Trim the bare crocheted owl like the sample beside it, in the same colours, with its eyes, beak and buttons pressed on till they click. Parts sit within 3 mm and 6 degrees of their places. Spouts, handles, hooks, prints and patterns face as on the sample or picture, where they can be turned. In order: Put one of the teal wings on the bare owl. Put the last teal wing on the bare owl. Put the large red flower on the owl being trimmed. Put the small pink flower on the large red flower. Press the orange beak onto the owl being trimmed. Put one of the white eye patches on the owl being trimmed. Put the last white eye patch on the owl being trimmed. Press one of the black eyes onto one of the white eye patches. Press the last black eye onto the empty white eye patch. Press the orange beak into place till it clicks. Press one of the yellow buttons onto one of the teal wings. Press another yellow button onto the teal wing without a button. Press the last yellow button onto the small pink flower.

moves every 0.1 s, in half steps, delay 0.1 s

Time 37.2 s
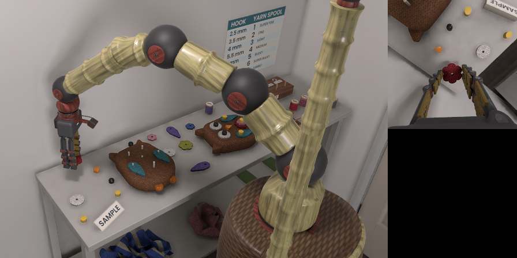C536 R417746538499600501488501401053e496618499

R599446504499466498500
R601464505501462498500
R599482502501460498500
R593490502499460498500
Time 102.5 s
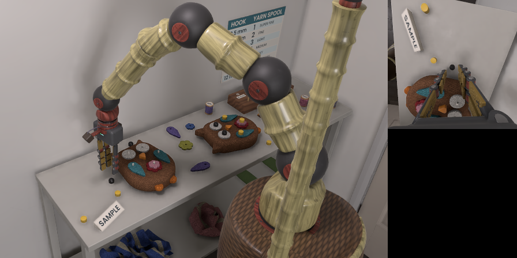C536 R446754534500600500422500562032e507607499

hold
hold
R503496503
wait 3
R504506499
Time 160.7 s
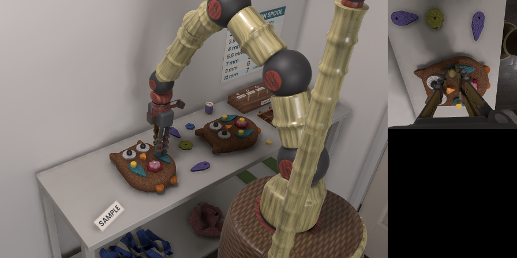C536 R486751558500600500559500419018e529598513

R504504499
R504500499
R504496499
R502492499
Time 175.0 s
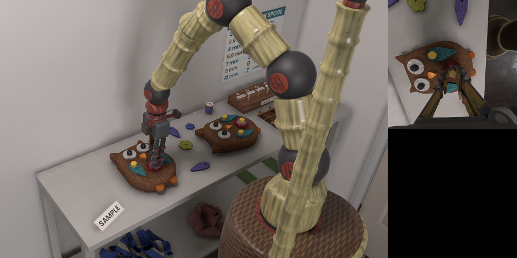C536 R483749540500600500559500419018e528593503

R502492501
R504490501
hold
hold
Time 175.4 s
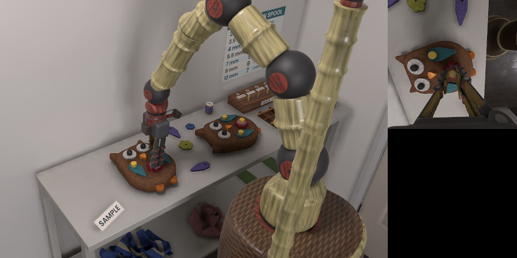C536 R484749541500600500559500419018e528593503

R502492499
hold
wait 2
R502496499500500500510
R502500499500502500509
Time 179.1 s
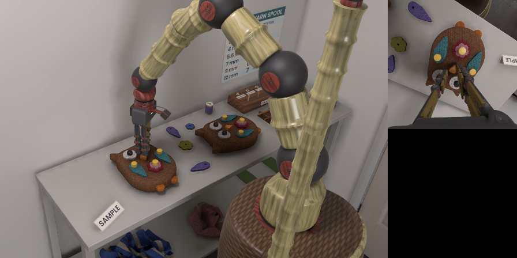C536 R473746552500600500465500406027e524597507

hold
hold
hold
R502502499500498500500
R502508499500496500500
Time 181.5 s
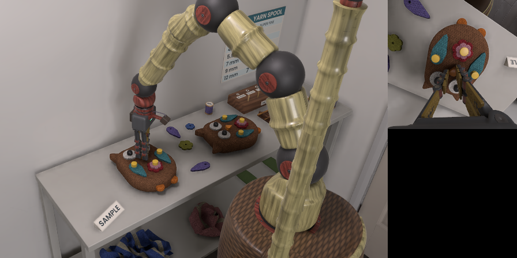C536 R473751552500600500467500406020e522600509

hold
R502496499
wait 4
R502496499499498502510
R502498501499498502508
R502498501500500500500
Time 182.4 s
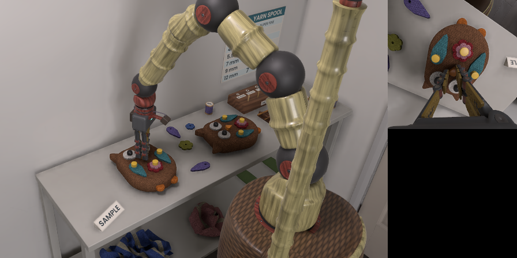C536 R473751552500600500467500406020e522600509

hold
hold
hold
hold
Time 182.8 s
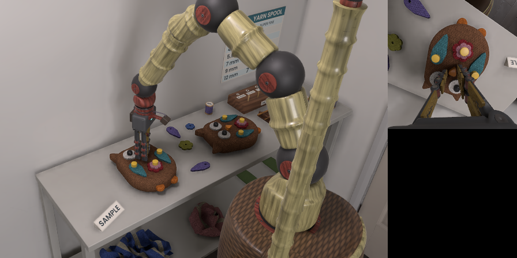C536 R473751552500600500467500406028e522600509

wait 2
R502482499500500500540
R502464499500500500540
R505434497501500502540
R510416493503500505540
R522402481509500511540
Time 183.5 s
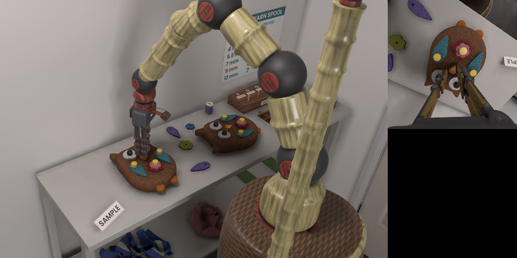C536 R473743552499600501467500406032e527593505

R536406471516500517540
R547418460520500523540
R553432455524500526538
R561450447522500525500
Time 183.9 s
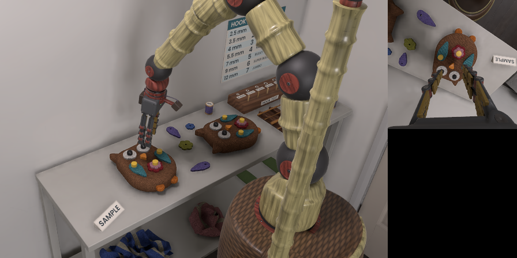C536 R480726546486598512466507406065e545578489

R567462442519500522500
R566476446513500514500
R555486454507500506500
R536494471501500502500
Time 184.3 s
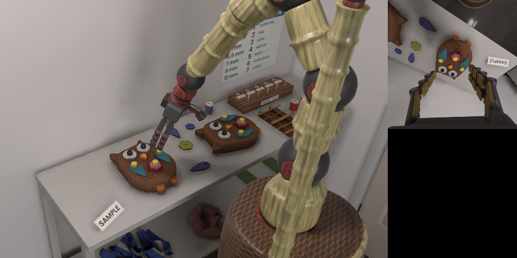C536 R493719534472593524465514407090e561571475

R519498485500500500500
hold
hold
hold
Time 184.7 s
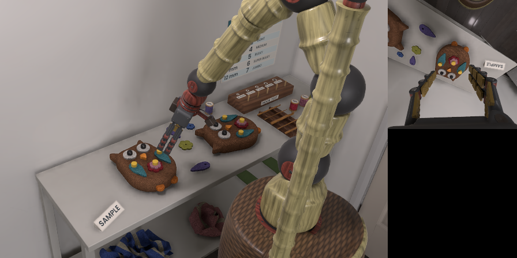C536 R496719531472593525465514407090e562571473

R504496499
hold
hold
hold
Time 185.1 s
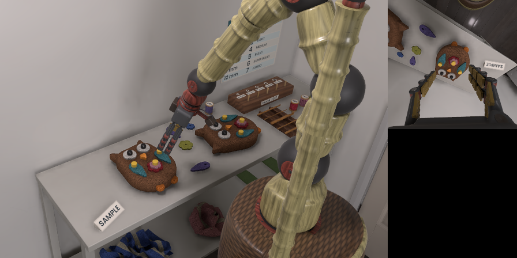C536 R497719531472593525465514407090e563571473

hold
hold
hold
hold
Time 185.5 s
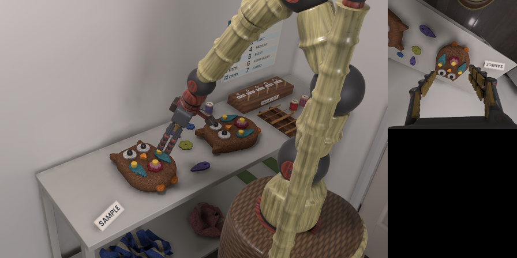C536 R497719531472593525465514407090e563571473

hold
hold
hold
hold
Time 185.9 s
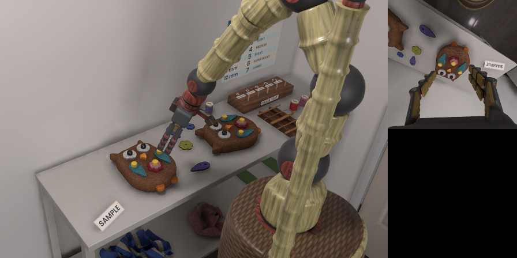C536 R497719531472593525465514407090e563571473

done
